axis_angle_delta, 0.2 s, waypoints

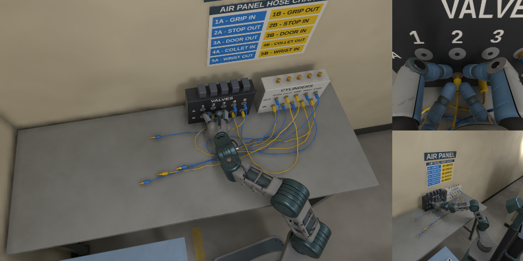R 763 33 73, 85 -16 -50, -47 -63 -61, 21, tips 0 -24 155, 25 0 155, 0 16 153, -16 0 153. Base. Camera 175 332 1226, 43 -16 -89, -33 -94 1

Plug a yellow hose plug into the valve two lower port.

position: 0.2 0.0 0.1; rotation: -0.34 -0.94 0.00 1.0; gripper: 2.8; thumb: 0.0 -1.6 0.4; index: 1.4 0.0 0.3; middle: 0.0 -0.8 -0.8; ring: 0.7 0.0 -0.7
base: 0.0 0.0 0.0
